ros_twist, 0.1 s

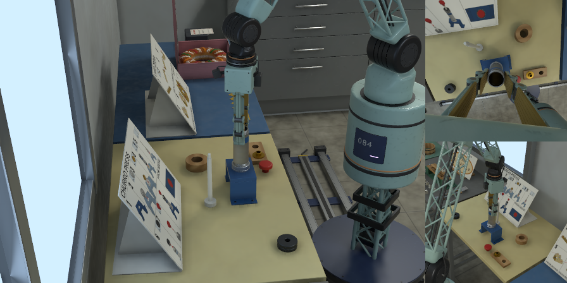R 661 -203 1055, 0 0 -100, -90 -44 0, 48. Base. Camera 2008 784 1993, -67 -55 -50, -63 78 -2

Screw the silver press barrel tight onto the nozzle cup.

twist: {linear: {x: 0.000, y: 0.000, z: 0.000}, angular: {x: -0.02, y: 0.04, z: -1.56}}
gripper: {position: 0.038}
cmd_vel: {linear: {x: 0.000, y: 0.000}, angular: {z: 0.00}}
